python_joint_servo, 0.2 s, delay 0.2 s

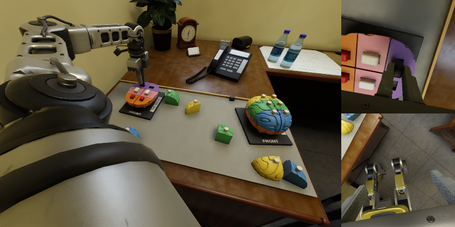R joints 136 48 -98 120 -50 98 -107, 299 -165 1103, 0 0 -100, 0 -100 0, 110. L joints 60 91 -70 71 -86 80 105, 326 638 855, 0 1 -100, 81 58 1, 15. Torso joints 356. Base. Head 54 45. Camera 87 66 1232, 41 58 -71, 81 -58 0
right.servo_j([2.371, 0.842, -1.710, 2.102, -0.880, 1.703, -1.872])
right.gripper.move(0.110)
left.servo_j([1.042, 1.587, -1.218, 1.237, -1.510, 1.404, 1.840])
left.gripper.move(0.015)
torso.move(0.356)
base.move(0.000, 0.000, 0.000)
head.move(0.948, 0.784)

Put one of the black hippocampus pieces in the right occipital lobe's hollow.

left.servo_j([1.027, 1.582, -1.229, 1.233, -1.501, 1.378, 1.838])
left.gripper.move(0.000)
